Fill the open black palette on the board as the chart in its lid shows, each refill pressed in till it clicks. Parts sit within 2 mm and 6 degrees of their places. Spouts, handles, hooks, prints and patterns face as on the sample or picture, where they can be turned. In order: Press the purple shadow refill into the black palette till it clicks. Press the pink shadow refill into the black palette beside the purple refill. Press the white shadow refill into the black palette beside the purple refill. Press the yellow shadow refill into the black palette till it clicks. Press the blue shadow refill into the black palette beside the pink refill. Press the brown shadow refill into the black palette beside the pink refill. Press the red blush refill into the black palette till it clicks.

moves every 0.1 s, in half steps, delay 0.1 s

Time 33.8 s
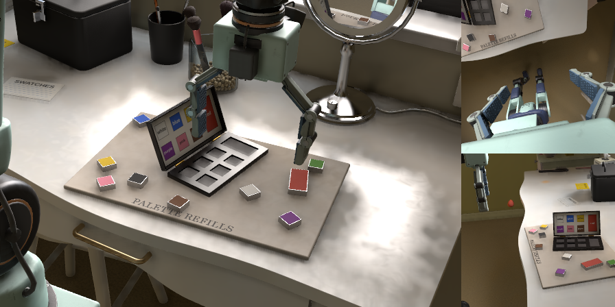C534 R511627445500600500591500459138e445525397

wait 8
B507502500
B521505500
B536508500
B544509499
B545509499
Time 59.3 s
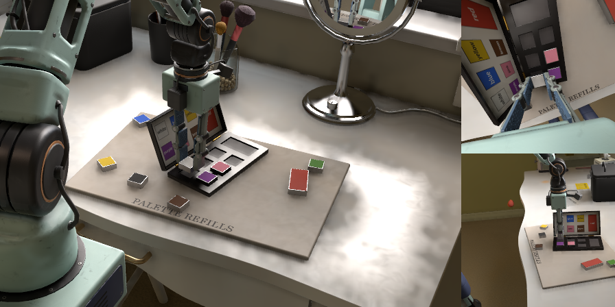C534 R489689530500600500580500440030e456556479

R499512504
R500514503
R501516501
R500522500
R500526500
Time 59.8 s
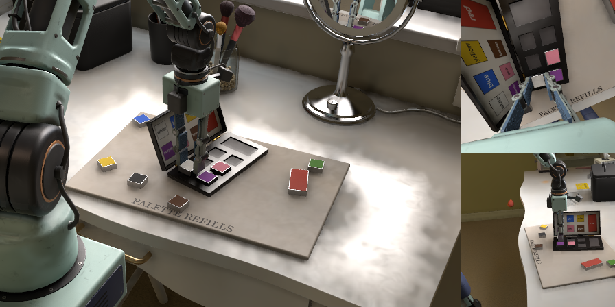C534 R489692531500600500580499440030e457558480

R500518500
R499516499
R499508499
R499502499
R499500499
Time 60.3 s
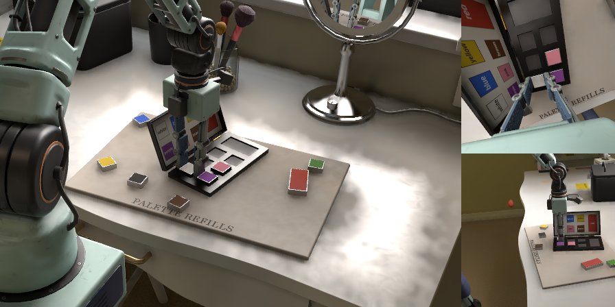C534 R489693531500600500580500440030e457559481

hold
hold
hold
R500500500500500500510
R500500500500500500504
hold
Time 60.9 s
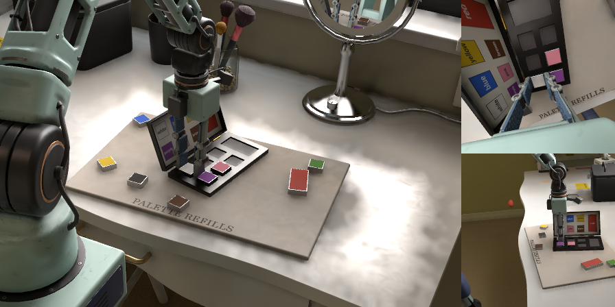C534 R489693531500600500580500440035e457559480

hold
R500492500
R499480499
R492460491500502500500
R480440480500508500500
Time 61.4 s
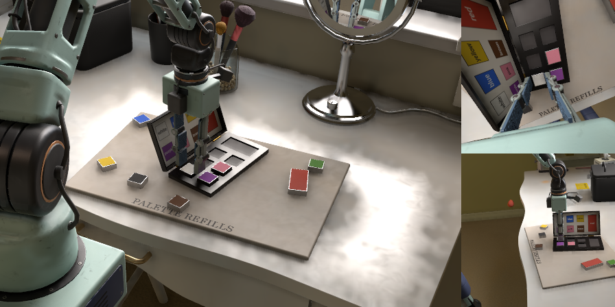C534 R489690531500600500580500440035e457557479

R465430473500512500506
R449436469500514500500
R429454471497516500500
R417482478497516500500
R410506491499516501500
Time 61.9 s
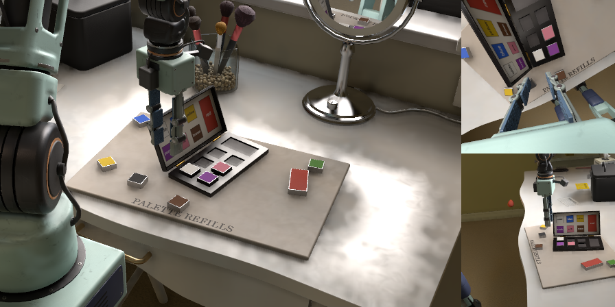C534 R475675523500600500572500430041e447544468

R414524504500516500500
R419538518500516500500
R422544532499514501500
R432544545499514501500
R447538555500516500500
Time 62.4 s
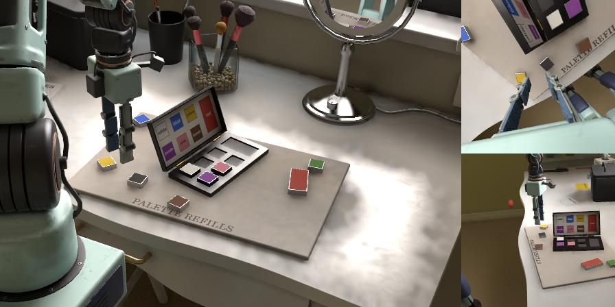C534 R452683527500600499561499421041e435547471

R466530551501516501500
R484522535501514501500
R496514518
R499506507503504500500e492506503
hold
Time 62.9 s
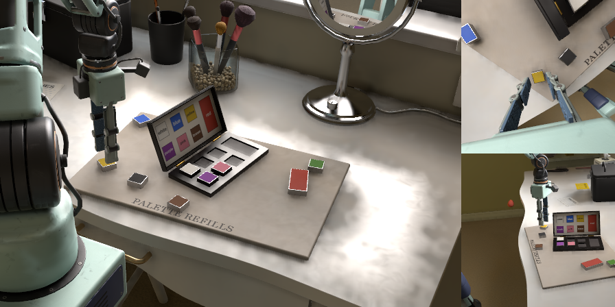C534 R446690537500600499551499414041e430556479

hold
hold
hold
R504512499500498500500
R507522499500496500500
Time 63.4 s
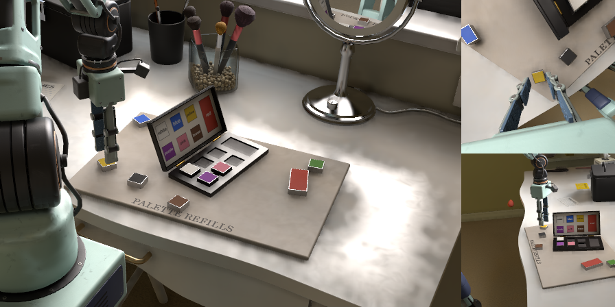C534 R446690537500600500551500414041e429556479

R506524500
R501518501
R500510500
R500504500500500500484
R500500500500502500500
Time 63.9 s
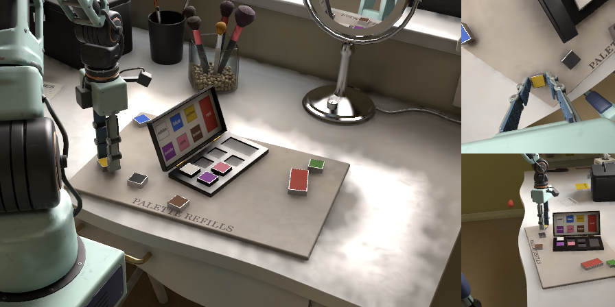C534 R447694537500600500552500415041e430559481

R500500500500504500500
hold
hold
hold
R500500500500500500490
hold
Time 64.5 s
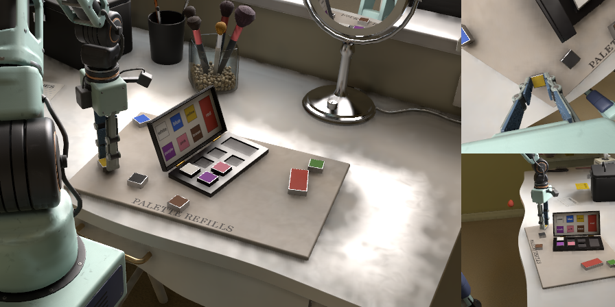C534 R447695537500600500551500414031e430559481

hold
R501486499
R504468499
R511442494500496500500
R521424487500492500500
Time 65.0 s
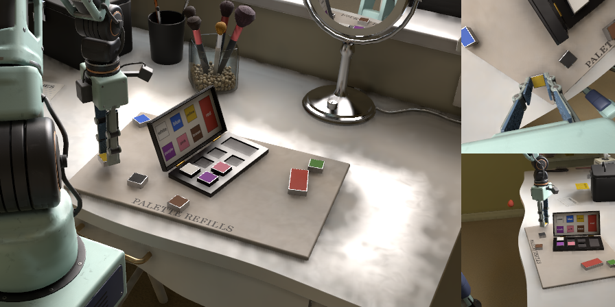C534 R448690537500600500551500414030e430557480

R534414483499490501500
R548416480497488500500
R559426480497488500500
R568434483499488499500
R581452493500488500500
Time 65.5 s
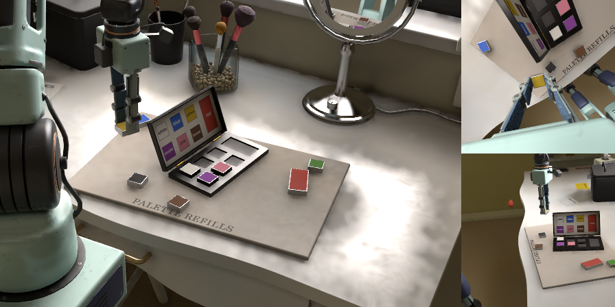C534 R460668532500600500560500420030e435544468

R589474505500488500500
R593502517499488499500
R589526527499488499500
R580544536500486500500
R573554540501486499500
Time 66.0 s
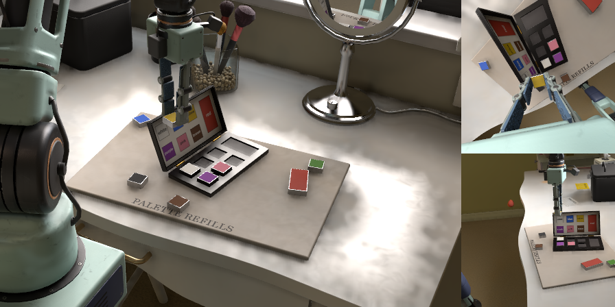C534 R483667536500600499569499427030e447547471

R568562540501488499500
R561566541501488499500
R555564538503488500500
R545560534503488500500
R531544526501490499500
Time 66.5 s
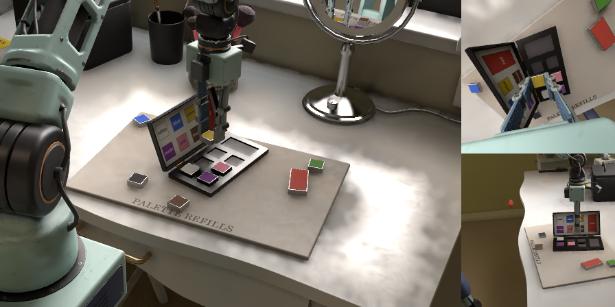C534 R501683546500600499577500436030e460564484

R518530516501492499500
R507514507501494499500
hold
hold
hold
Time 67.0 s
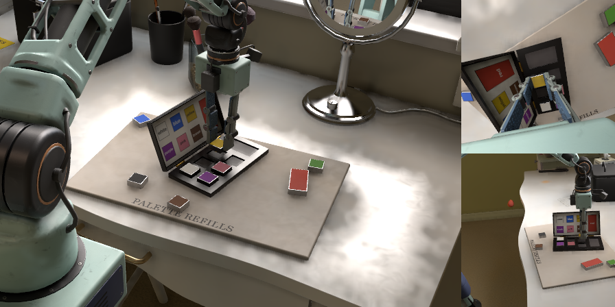C534 R504689549500600499580499441030e464572487

R497504500
R496510499
R496516499
R499516499
R500520500
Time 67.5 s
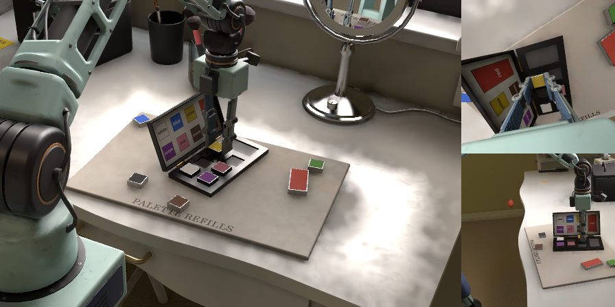C534 R503691549500600499580499440030e464573488

R500524500501498501500
R500518500
R499516499500500500500
R499510499
R499502499e492500503
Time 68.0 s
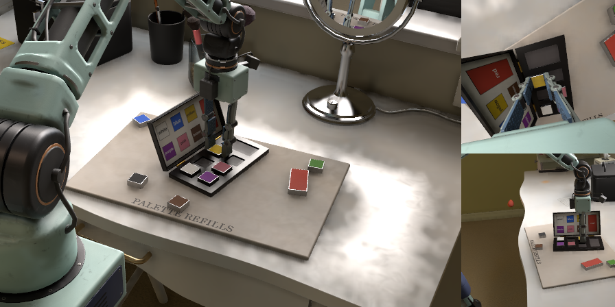C534 R503693549500600500581500441030e465574488

hold
hold
R499500499500500500510
R501500499500500500505
hold
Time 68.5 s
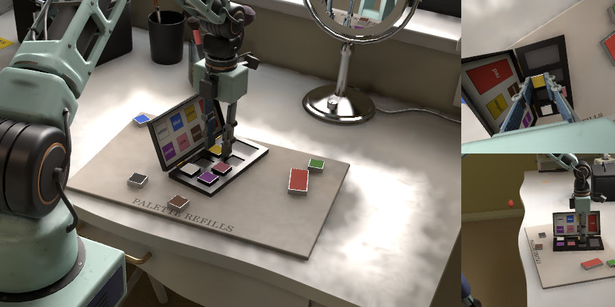C534 R503693549500600500581500441034e464573488

R500500500
R500498500
R499484501
R500466503
R497436506500502500500
R493412510500506500505
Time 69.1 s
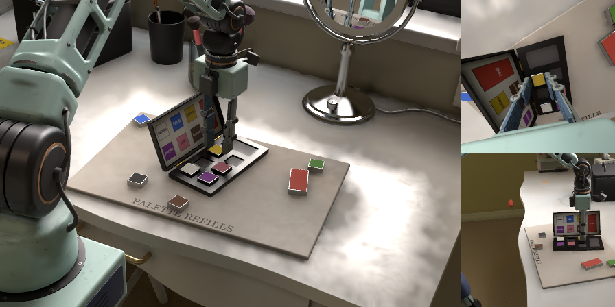C534 R503689549500600500581500441036e463571487

R484400518500508500500
R473404527499508501500
R456420544499508501500
R440444553499510499500
R425480560499510499500
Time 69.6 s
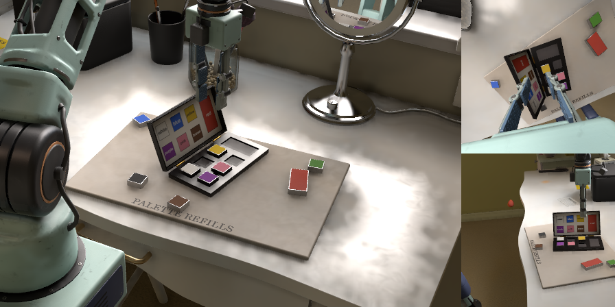C534 R497665556500600500576500435041e458563484

R418514562500508500500
R418542559500508500500
R422558552500510500500
R426566545501510501500
R431570541501508501500
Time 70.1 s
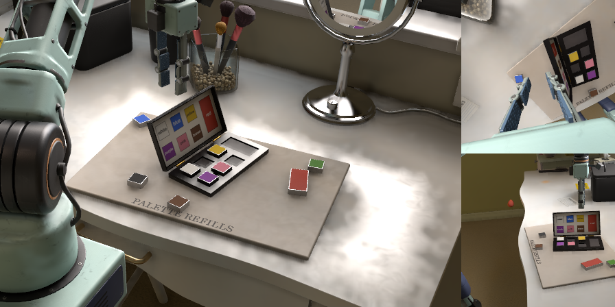C534 R476669571501600499570499429041e449574492

R438574536501508501500
R446572531501508501500
R466554520503508500500
R482536510501506499500
R496514504
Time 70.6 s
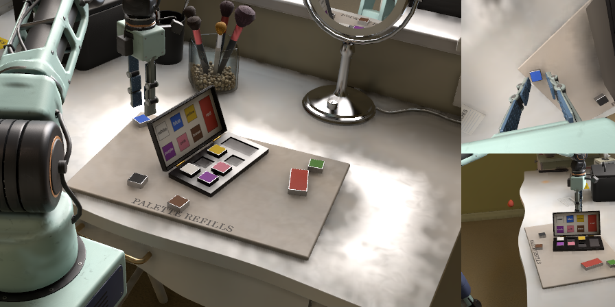C534 R460687580500600499564499423041e443591498

R499504501501502501500
hold
hold
R504512501500498500500
R507524504500496500500
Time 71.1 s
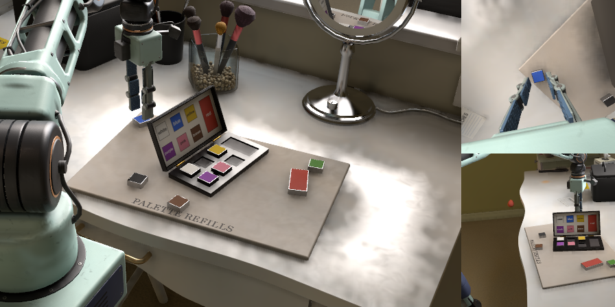C534 R460689580500600500563500422041e443592499

R506526503
R501518501
R500510500
R500504500500500500484
R500500500500502500500
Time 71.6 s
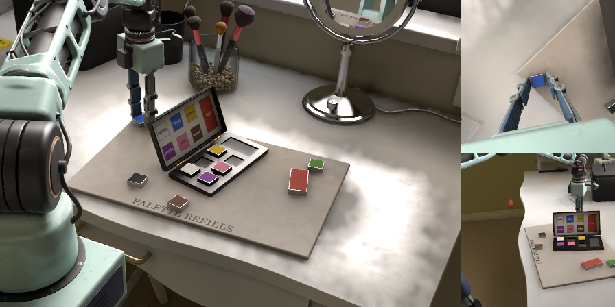C534 R461694581500600500564500423041e444596499

R500500500500504500500
R500500500500504500500
R500500500
hold
hold
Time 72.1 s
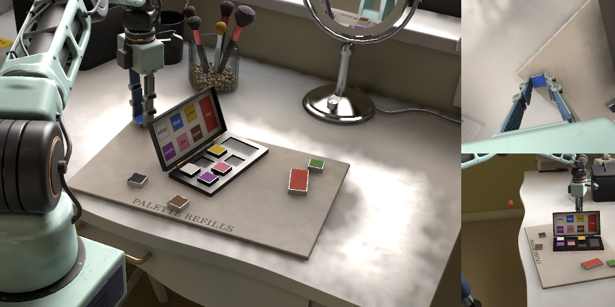C534 R461694581500600500562500422031e444596500

R500500500500500500490
hold
hold
R500486500
R503468497
R509442489500496500500
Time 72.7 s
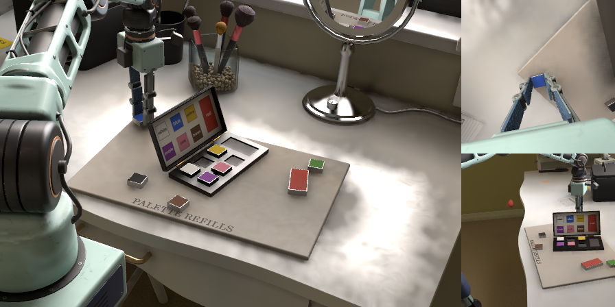C534 R461692581500600500562500422030e444596499

R518424479500494500500
R528418466500494500500
R540420458497492500500
R547430451497492500500e507430468
R553442445497492500500
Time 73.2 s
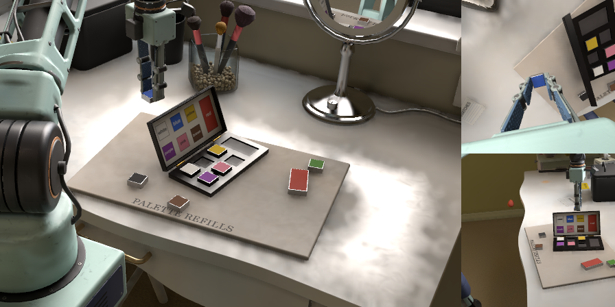C534 R468672573500600500567500426030e445577493

R557454438499492499500
R564464434499492499500
R567478428499492501500
R567494428499492501500
R564516431499492499500
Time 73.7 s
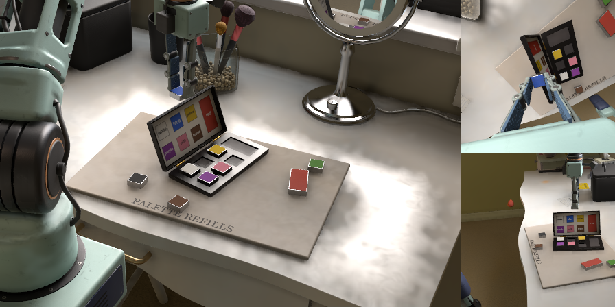C534 R485663555500600500573500431030e450560483

R561536434499492499500
R547558448500492500500
R534576461500492500500
R516584479499492499500
R503582492499492499500
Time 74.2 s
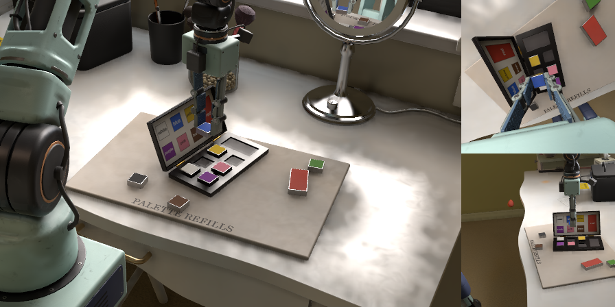C534 R498677541500600500578500437030e458557479

R500560500500494500500
R499536501500494500500
R499516501
hold
hold
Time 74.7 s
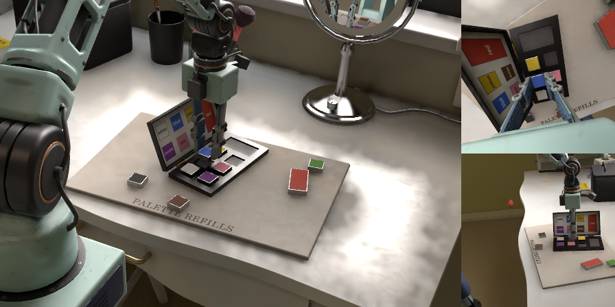C534 R498689541500600499581499441030e461564483

hold
R494502497
R490506496
R492508497
R499510499
R501510499
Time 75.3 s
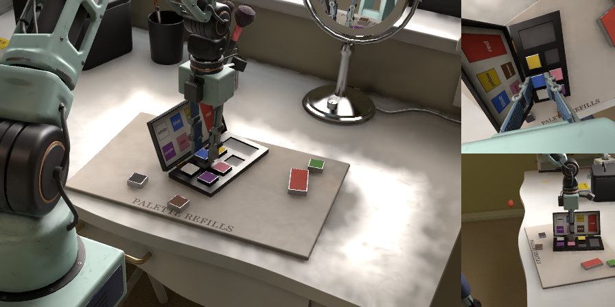C534 R496690540500600500581499441030e460564484

R500510500
R500518500
R500524500
R500518500
hold
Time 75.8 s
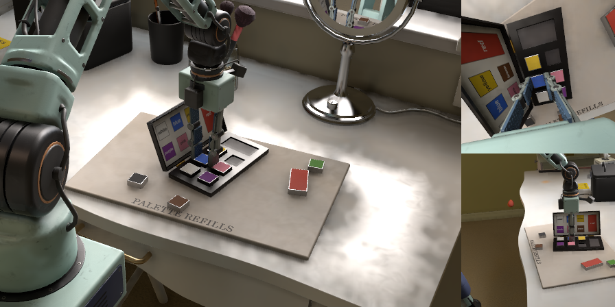C534 R496693540500600500581500441030e461566485

R500508500500500500500
R500502500
R500500500
hold
hold
R500500500500500500510
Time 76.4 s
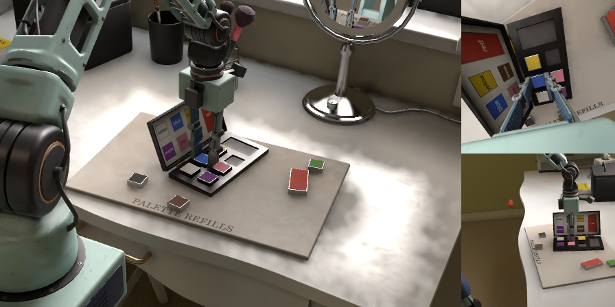C534 R496693540500600500581500441030e461565484

R500500500500500500505
hold
hold
R500492497
R499482496
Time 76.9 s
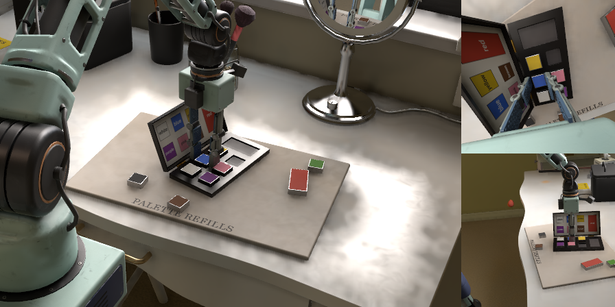C534 R496693540500600500581500441036e461565484

R497472480
R496468456e486458472
R492470435500498500505
R485480422
R479490416499498501500
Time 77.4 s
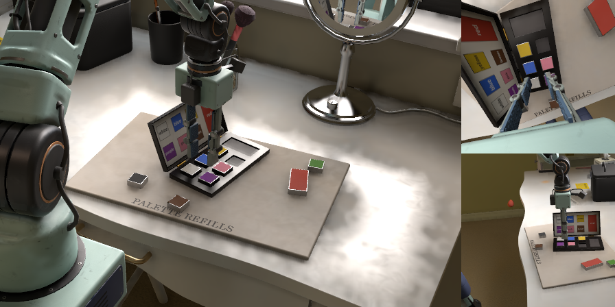C534 R495686529500600500581500442040e458556478

R475498418499498501500
R471506425
R465516431497496500500
R471518448
R480518469500498500500
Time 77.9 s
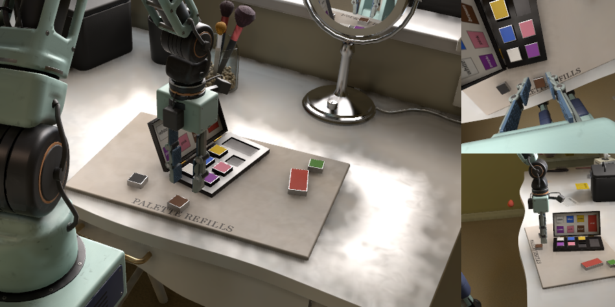C534 R487687508500600500583500444041e457546468

R490512484
R496506496
hold
hold
hold
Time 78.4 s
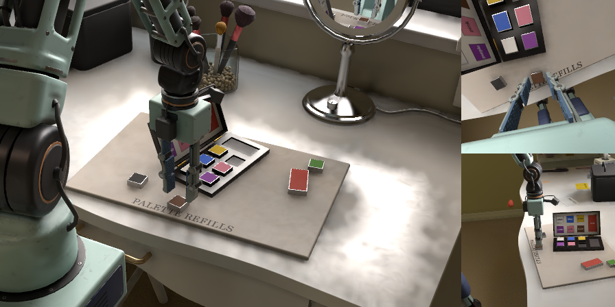C534 R485689505500600500583500444041e456545467

R497506503500498500500
R494514503
R494518503500498500500
R499518501
R501516501
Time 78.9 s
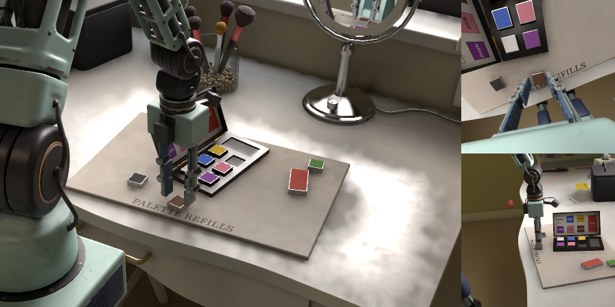C534 R484692506500600500584500445041e457547469

R500512500
R500506500
R500502500500500500484
R500500500500502500500
R500500500500504500500
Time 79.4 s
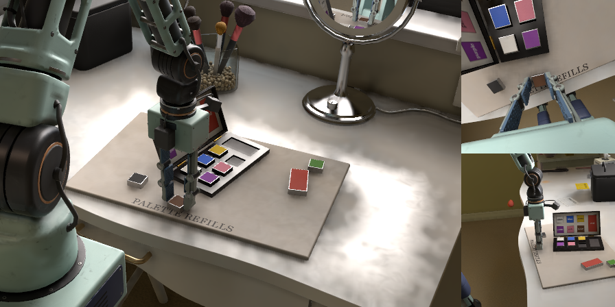C534 R484694506500600500584500445033e458548471

hold
hold
R500488500
R501472501500500500490
R510452513500502500500
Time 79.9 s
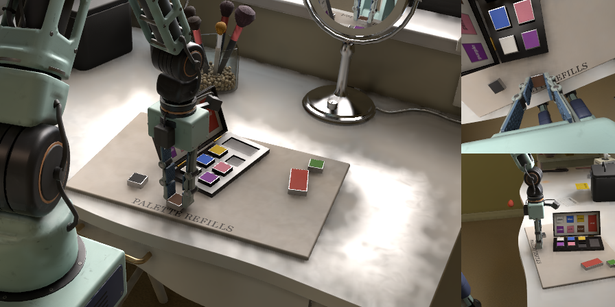C534 R484693506500600500583500444031e457548470

R524444530
R542456551
R556478565497502500500
R560496572
R560504575
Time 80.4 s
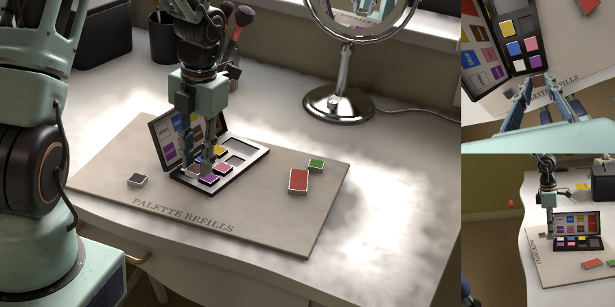C534 R494682518500600499582499442030e457547470

R560510575503502500500
R559514574
R551520568
R544522564
R527520544501502499500
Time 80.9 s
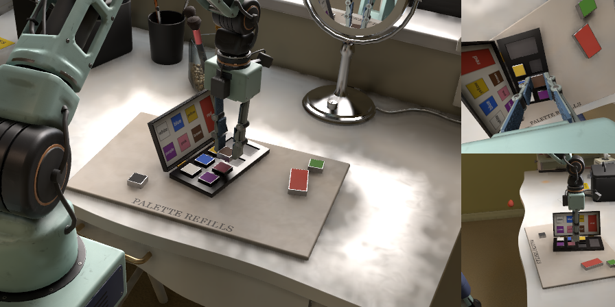C534 R509686538499600499581500442030e467563481

R511516526
R503508511
R499502504
R499500501501500499500
hold
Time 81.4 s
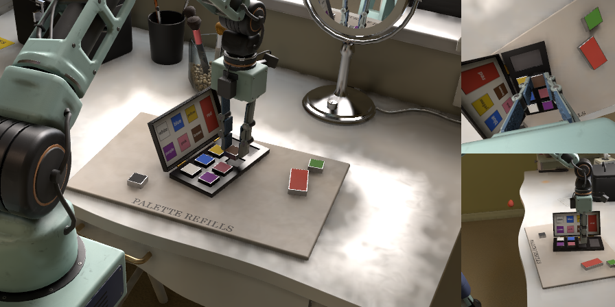C534 R512689543500600500581500441030e469570484

hold
R506504494
R510506493e500506503
R507508496
R500510500
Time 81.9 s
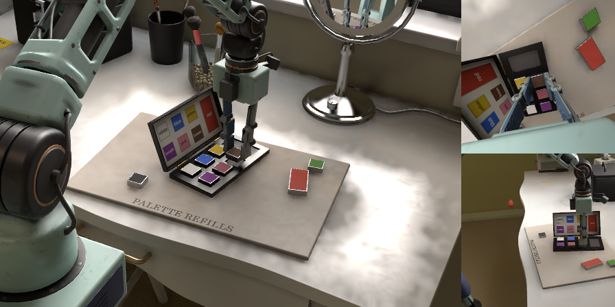C534 R513690542500600500581500441030e469570485

R500510500
R500512500
R500518500
R500524500
R500520500
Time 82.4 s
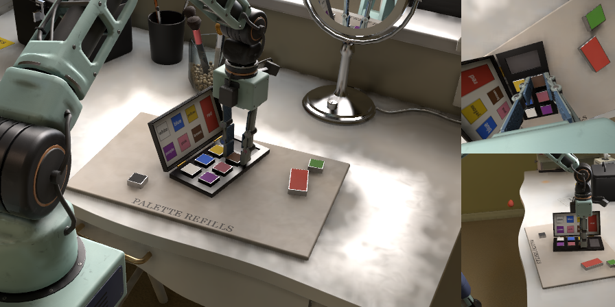C534 R513693542500600500581500441030e469572486

R501518499
R500510500
R500504500
R500502500
hold
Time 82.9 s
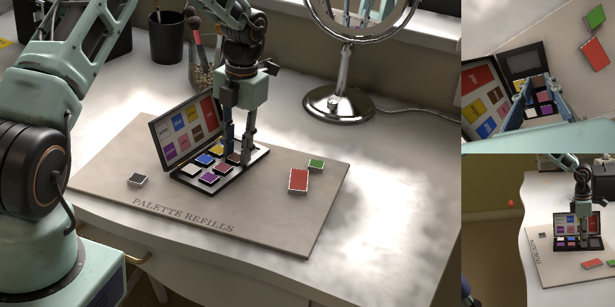C534 R513693542500600500581500441030e469572485

hold
R501502499500500500510
R501502499500500500504
hold
hold
R500492500
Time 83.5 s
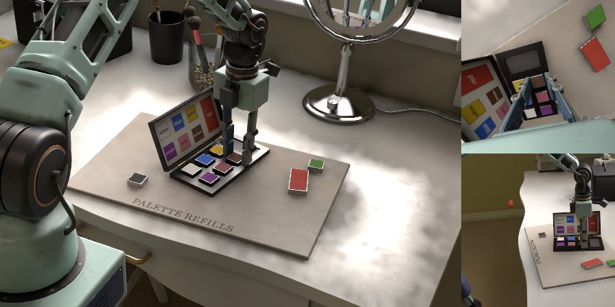C534 R513693542500600500581500441035e469572485

R503482500
R517472494500496500500
R541464487500486500500
R561468479499478501512
R575482473499474501500
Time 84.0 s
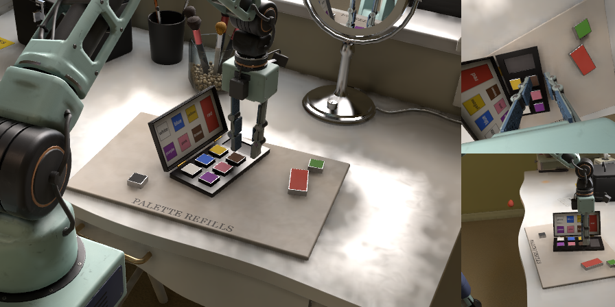C534 R519686540501600500585500447035e471569483

R579496469500474500500
R578502465500474500500
R572506462500472500500
R567514459500472500500
R547520465500474500500
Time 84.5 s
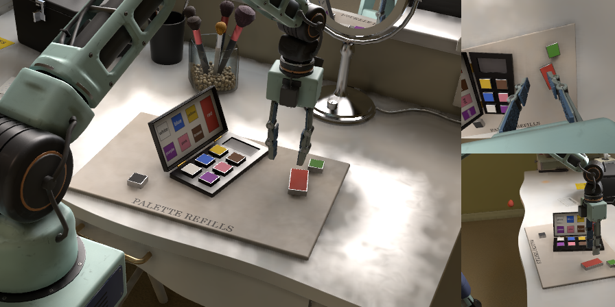C534 R540686531500600500595500470047e485572478

R527520476501476499500
R510514487501484499500
R503506494499494499500
R500500500
R499500501500500500500
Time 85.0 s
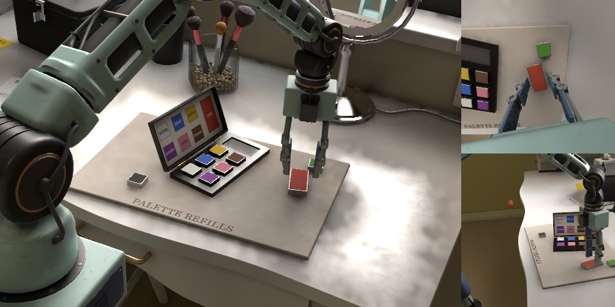C534 R545689526500600500599500484047e490574475

hold
hold
R497512500500502500500
R496522499
R497524500500502500500
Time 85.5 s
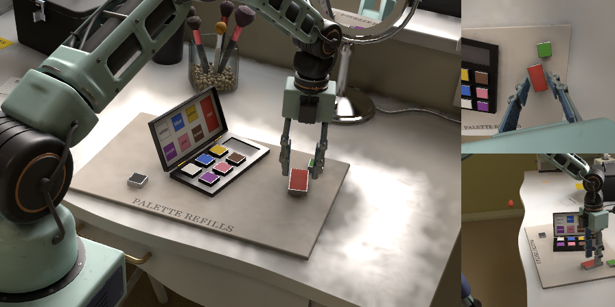C534 R544691526500600500599500484047e490574475

R500520500
R500510500
R500502500500500500484
R500500500500498500500
R500500500500496500500
